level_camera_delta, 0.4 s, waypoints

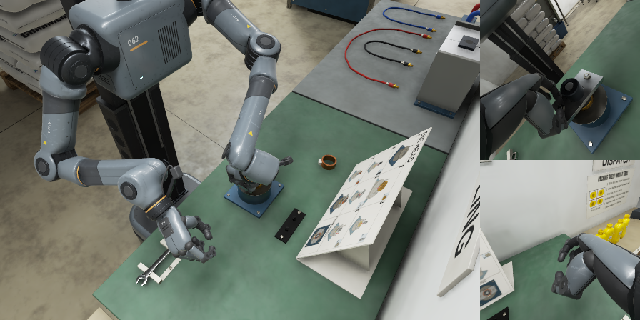R -85 734 373, 71 70 7, 11 -1 -99, 9, tips 17 28 108, 26 64 109, 6 44 75, -13 40 66. L -7 827 617, 2 100 0, 58 -1 -82, 1, tips 18 -33 107, 25 -56 109, 6 -45 63, -13 -42 57. Base. Camera 918, -2 76 65, 100 3 0

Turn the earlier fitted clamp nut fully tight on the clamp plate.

R501501499500500500499t500500500i500500500m500501500r500500500 L501501499500526500499t503479488i499521485m500500500r500501501
